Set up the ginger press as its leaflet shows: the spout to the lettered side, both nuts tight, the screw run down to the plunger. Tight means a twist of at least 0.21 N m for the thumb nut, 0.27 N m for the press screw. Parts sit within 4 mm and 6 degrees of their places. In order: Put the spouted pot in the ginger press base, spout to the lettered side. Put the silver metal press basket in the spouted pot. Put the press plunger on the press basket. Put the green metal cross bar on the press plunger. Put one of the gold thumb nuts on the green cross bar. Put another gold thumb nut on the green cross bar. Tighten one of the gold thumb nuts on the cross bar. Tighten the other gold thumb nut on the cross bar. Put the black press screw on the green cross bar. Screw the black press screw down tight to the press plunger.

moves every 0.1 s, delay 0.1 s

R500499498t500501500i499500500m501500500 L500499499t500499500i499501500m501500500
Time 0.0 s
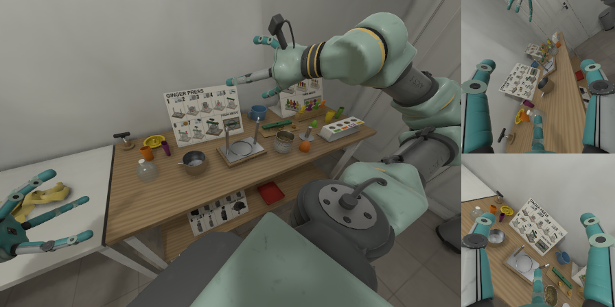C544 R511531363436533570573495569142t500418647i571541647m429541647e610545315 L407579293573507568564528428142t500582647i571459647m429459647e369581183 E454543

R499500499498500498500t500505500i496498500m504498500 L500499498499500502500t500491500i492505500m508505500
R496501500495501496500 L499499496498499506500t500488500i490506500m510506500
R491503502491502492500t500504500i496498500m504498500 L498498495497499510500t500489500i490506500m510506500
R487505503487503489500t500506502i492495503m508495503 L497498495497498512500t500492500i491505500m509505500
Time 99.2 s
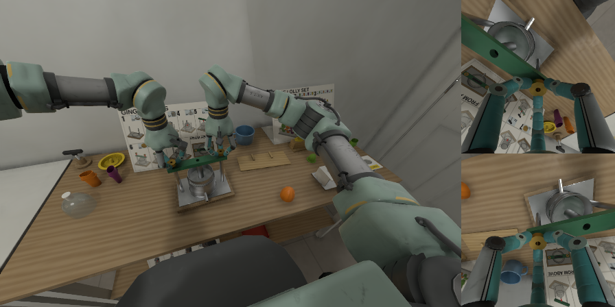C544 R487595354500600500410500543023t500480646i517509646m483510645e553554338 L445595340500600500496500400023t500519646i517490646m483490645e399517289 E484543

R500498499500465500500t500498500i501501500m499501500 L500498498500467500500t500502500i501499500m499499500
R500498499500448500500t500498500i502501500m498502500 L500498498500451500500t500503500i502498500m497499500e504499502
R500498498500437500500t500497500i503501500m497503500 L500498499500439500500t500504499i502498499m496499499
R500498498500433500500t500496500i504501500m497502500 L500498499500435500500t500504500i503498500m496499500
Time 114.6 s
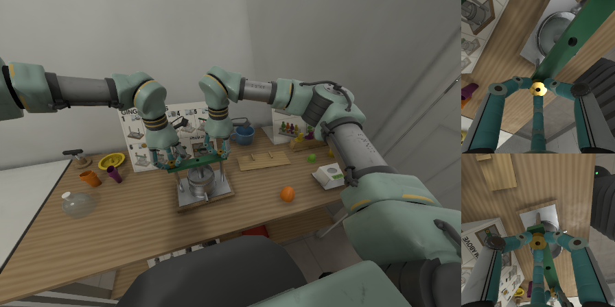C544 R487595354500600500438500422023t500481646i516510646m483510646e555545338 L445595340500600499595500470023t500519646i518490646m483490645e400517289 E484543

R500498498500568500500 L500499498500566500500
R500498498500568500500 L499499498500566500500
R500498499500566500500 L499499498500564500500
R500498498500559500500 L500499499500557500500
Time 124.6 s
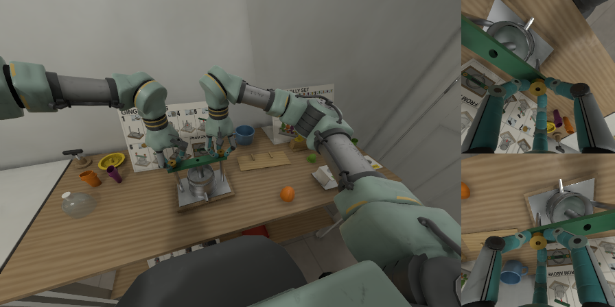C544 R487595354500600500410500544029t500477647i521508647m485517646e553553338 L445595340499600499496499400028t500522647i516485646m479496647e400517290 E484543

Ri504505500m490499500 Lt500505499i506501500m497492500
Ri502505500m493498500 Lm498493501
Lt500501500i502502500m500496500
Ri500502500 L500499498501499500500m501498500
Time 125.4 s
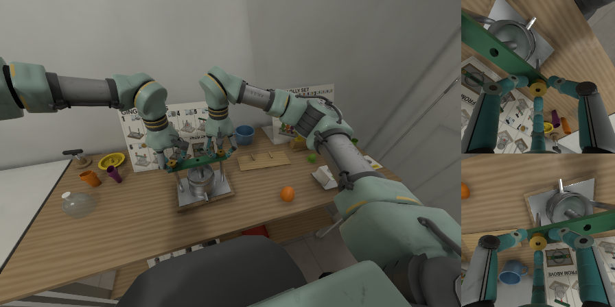C544 R487595354500600500410500544042t500471647i525514647m476515646e553553338 L445595340499600500507500400039t500528646i524486646m476487647e400517290 E484543

L500499498500450500500
L500499498500456500500
L500498499500472500500
L500498499
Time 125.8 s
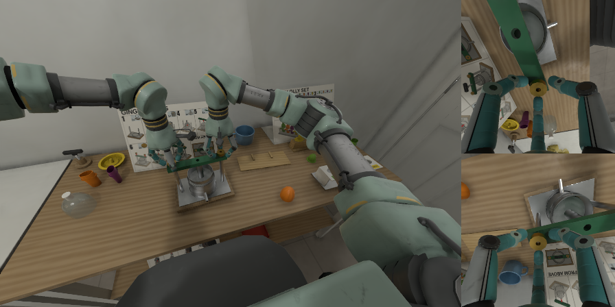C544 R487595354500600500410500544042t500471647i525514647m476515646e553553338 L445596340499600499553500415039t500528646i524486646m476486647e400518290 E484543

hold
L500499498501499500500
hold
hold
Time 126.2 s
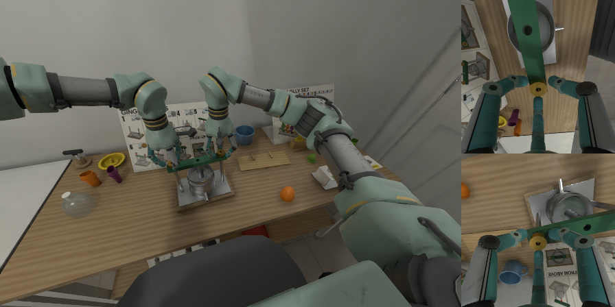C544 R487595354500600500410500544042t500471647i525514647m476515646e553553338 L445595340500600499563500422039t500528646i524486646m476486647e400518290 E484543

hold
Lt500496500i497502500m504502500
Lt500489500i491505500m510506500
Lt500494498i493504497m508505497
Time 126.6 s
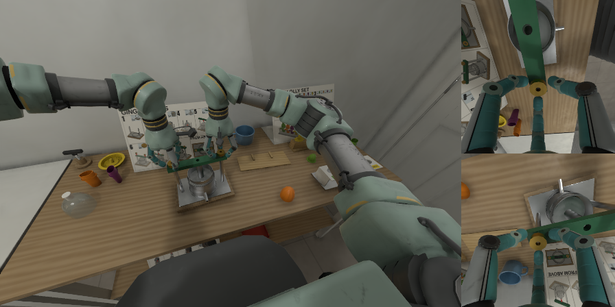C544 R487595354500600500410500544042t500471647i525514647m476515646e553553338 L445595340500600500563500423032t500524646i521488646m479488647e399518289 E484543

Lt500498500i499501500m502501500
Lt500497499i497502499m504502498
Lt500487496i485509494m515509493
Lt500478489i474515484m526515483
Lt500475486i470517479m530518479
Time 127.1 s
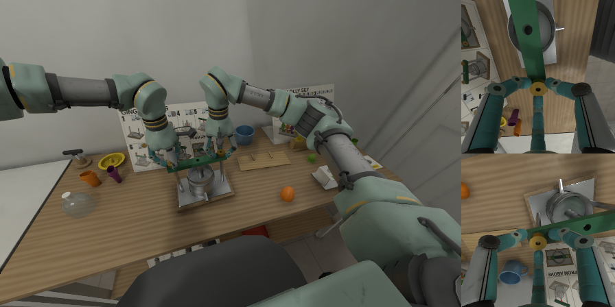C544 R487595354500600500410500544042t500471647i525514647m476515646e553553338 L445596340500600500563500423023t500519646i517490646m484490646e399518289 E484543

hold
Li473518480
Lm528518480
hold
L501498499500502500500
L501498499500512500500
L501498499500523500500
L500498498500533500500
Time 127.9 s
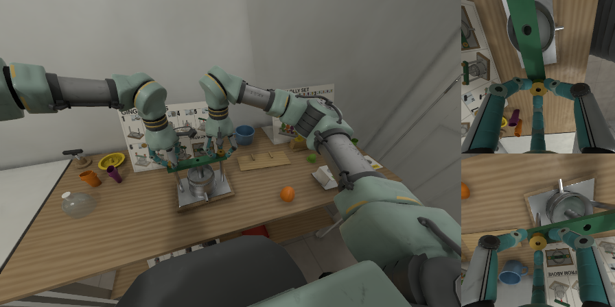C544 R487595354500600500410500544042t500471647i525514647m476515646e553553338 L445596340500600500558500418022t500519646i515489645m484491646e400518290 E484543

L500498498500537500500
L499498498500536500500i478522481m531514480
L499498498500533500500i480524482m533511479
L498498498500527500500
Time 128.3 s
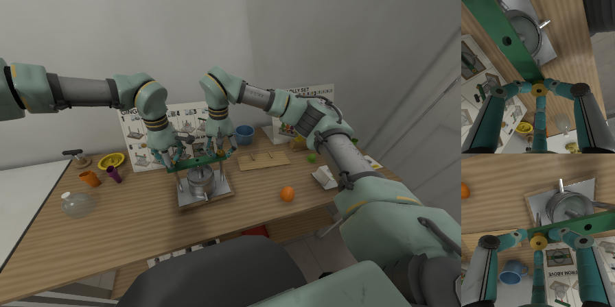C544 R487595354500600500410500544042t500471647i525514647m476515646e553553338 L445596340500600500521500402022t500519646i511486645m479496646e399518289 E484543

L497498498500522500500t500477487i482523483m536508479
L496498499500514500500i483521484m537507479
Lm537505479
hold
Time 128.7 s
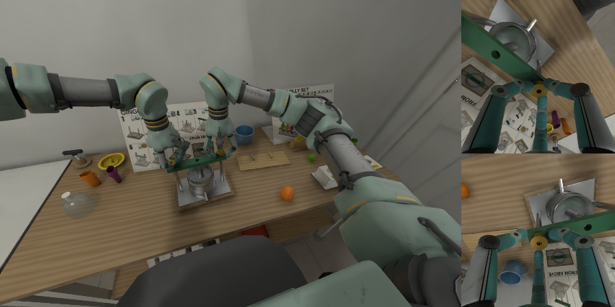C544 R487595354500600500410500544042t500471647i525514647m476515646e553553338 L445596340499600499497499400022t500519646i513489644m479497646e399518290 E484543

Li480524482m535504480
Lt499477487i477525480
Lt499483491i479517486m526506485
R501498499 L501498499t500494498i493507497m509501497
R500496499 L501496499t500501500i500499500m499499500
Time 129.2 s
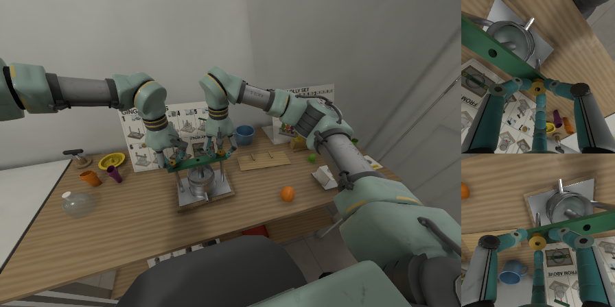C544 R487595354500600500410500544042t500471647i525514647m476515646e553553338 L445596340500600499497499400021t500518645i516489645m483497645e399518290 E484543

R500489499 L501491499t500502500i502499500m498498500
R500482499500499500500 L500485498501500500500t500503500i503499500m498498500
R500477498502493501500 L499478492504496500500t500503499i504499499m497498499
R501477498505487502500 L497476484507492500500t500506500i506498500m494493500
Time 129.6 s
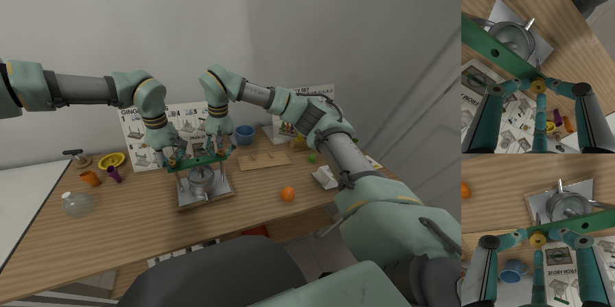C544 R487592354500600500410500543042t500471647i525514647m476515646e553549338 L445593340500600500496500400027t500522646i518487645m480495646e399515288 E484543

R501481497506485502500 L495482473510488499500t500506501i506498501m495492501e480483476
R501485498505487502500 L493492465512485499500m497493501e474488473
R500491498503491501500 L492501461513484498500i503500501m499496501e471494473
L492505462513485498500t500501500m500498500e472499475
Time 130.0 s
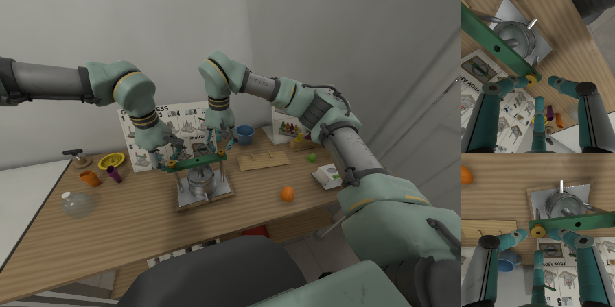C544 R487586354497600505404496528042t500471647i525514647m476515646e555545338 L443587332499599512511512401040t500528647i524485646m475488646e391510279 E484543

L493506468510488497500t500501500e478500480
L495505475508491498500e484502486
L497502486504494499500e491502493
L500500493m500499500e496502498
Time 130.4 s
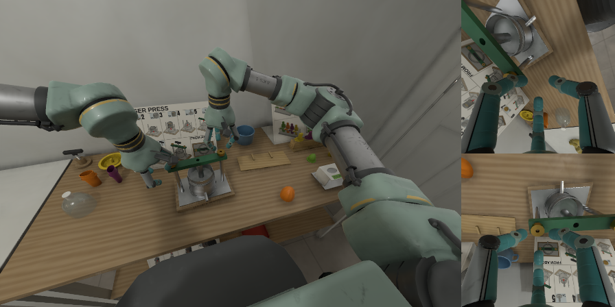C544 R487585354497600506403495525042t500471647i525514647m476515646e555545338 L441590322499597524525524406041t500529647i525486646m475486646e384510273 E484543

Le500502501
L501499499500500500500
hold
R500498499 L500498499
